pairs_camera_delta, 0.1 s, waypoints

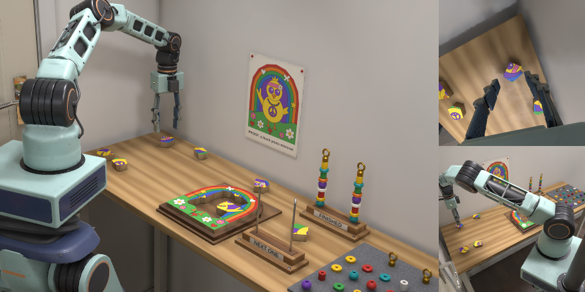R -175 -72 2100, -4 92 39, 83 -18 53, 61. Base. Camera 848, 4 -92 -39

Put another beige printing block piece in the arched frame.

position x=+0 y=+2 z=+5 rotation rx=+0.4 ry=+0.0 rz=+0.1 | base forward=+0 left=+0 turn_left=+0.0
